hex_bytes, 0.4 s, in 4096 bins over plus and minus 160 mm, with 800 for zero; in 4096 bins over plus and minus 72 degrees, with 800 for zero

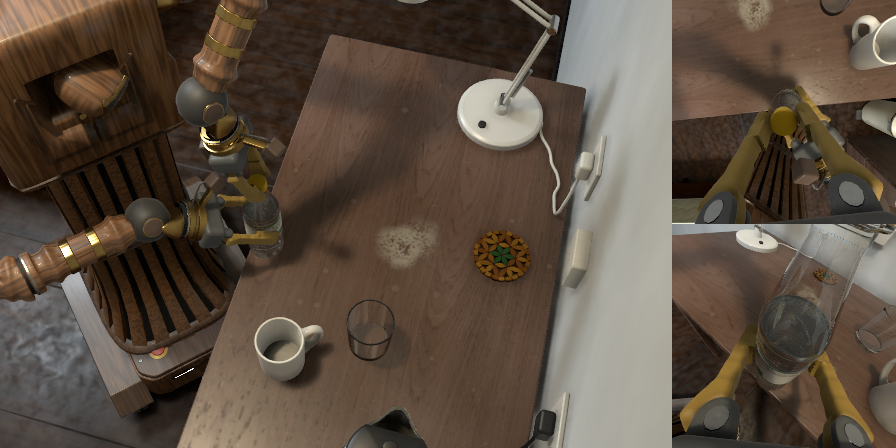R -125 1240 705, 86 44 25, 28 0 -96, 56. L -128 1118 706, 29 96 -4, -14 0 -99, 30. Camera 1332, 0 87 49, 100 0 0

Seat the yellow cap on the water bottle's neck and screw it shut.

8078038017FC8037FB1F4800800800800800800FEE
